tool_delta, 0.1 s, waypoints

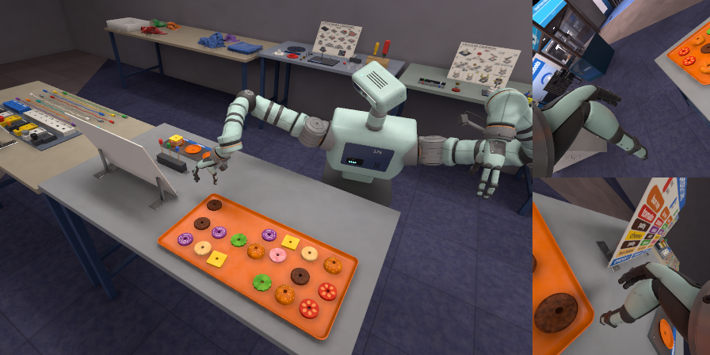R -202 697 884, 0 100 1, -98 -1 21, 59, tips 13 4 105, 18 75 106, 3 75 106. L 569 451 601, 0 100 0, 28 0 96, 81, tips 13 10 103, 18 -89 104, 3 -90 105. Base. Camera 782, 2 61 80, 100 -4 0

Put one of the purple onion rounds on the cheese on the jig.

R601491503500501490499t500500500i500499500m500499500 L500500500500500500500 B500500500
